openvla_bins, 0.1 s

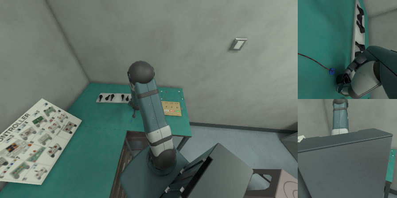R -127 74 932, 27 31 91, -82 -42 39, 13, tips 14 28 124, 15 68 126, 6 44 66. Base. Head -40 47. Camera 750, 0 -69 -73

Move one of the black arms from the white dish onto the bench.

128 128 128 128 128 128 28 128 126 129 127 130 129 128 128 128 128 128 128 128 128
